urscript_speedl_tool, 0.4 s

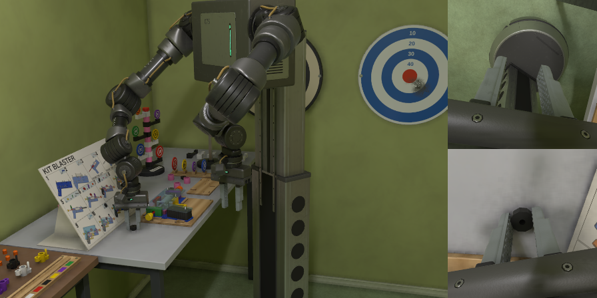R -332 700 1663, 0 100 0, -100 0 -3, 24. L 10 535 1409, 0 100 0, -83 0 55, 37. Base. Camera 716, -1 25 97, 100 3 0

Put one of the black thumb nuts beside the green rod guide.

speedl(in_tool([0.000, 0.000, -0.092, 0.00, 0.00, -0.31]), a=5) # right
rq_move(223) # right
speedl(in_tool([0.000, 0.000, 0.000, 0.00, 0.00, 0.00]), a=5) # left
rq_move(168) # left
set_base([0.000, 0.000, 0.000])
